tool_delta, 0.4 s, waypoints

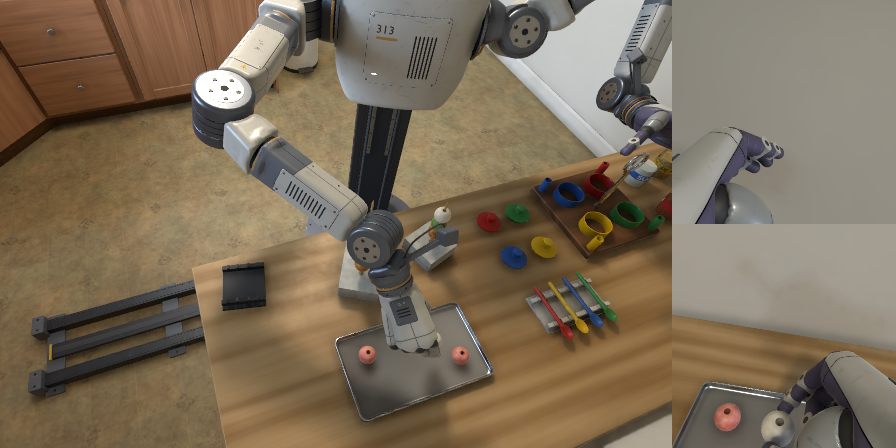R 199 676 250, 45 89 5, 12 0 -99, 13, tips 15 27 124, 15 67 125, 7 43 68, -10 41 60, -21 40 55. L 585 460 500, -56 6 -83, -73 42 53, 96, tips 15 12 123, 21 -106 124, 4 -106 125, -13 -107 122, -28 -104 102. Base. Camera 755, 4 81 58, 100 -5 0

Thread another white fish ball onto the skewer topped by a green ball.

R498417428509499483487t500506499i501494499m500501499r500501499l500500499 L501500500 B500500500
